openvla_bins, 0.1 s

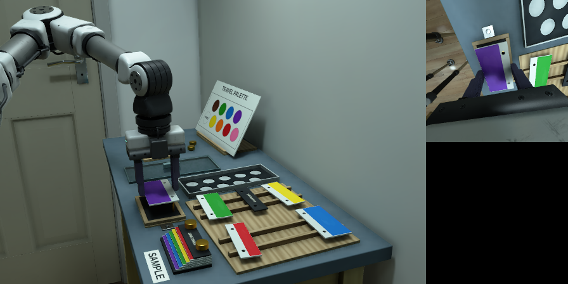R -112 92 852, 2 95 32, 95 -12 30, 59. Base. Camera 407, -2 -95 -31

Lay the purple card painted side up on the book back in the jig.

128 129 129 128 128 128 119 128 128 128
